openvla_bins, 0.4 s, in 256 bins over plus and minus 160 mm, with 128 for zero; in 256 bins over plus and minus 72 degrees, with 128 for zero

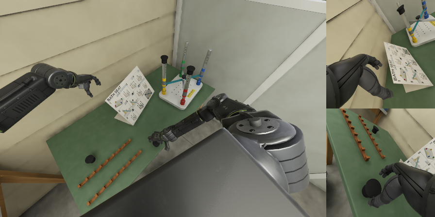R -51 236 769, 0 56 83, -98 -18 12, 68, tips 13 -1 104, 20 80 105, 5 80 105, -9 34 55, -18 33 50. L -355 -100 566, -2 51 86, -12 85 -51, 69, tips 12 1 104, 20 -80 105, 5 -80 106, -8 -33 55, -18 -33 50. Base. Camera 832, 0 -57 -82

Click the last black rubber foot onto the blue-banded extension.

128 140 147 128 128 128 215 128 128 128 128 128 128 128 128 128 128 128 128 128 128 128 128 128 128 128 128 128 217 128 128 128 128 128 128 128 128 128 128 128 128 128 128 128 128 128 128
